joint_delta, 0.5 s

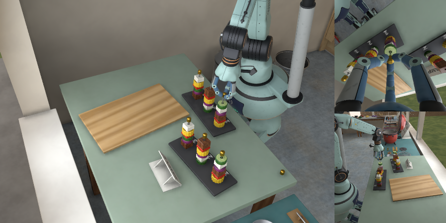R joints -40 -6 116 -8 63 13, 270 212 180, 0 -1 -100, 86 50 0, 9, tips 0 -13 145, 12 6 145, -10 6 145. Torso joints 191. Base. Camera 927 1045 1054, -32 -65 -69, -90 43 2

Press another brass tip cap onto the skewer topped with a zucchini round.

R498506511485483511498t500519489i477485484m521487485 B500500500
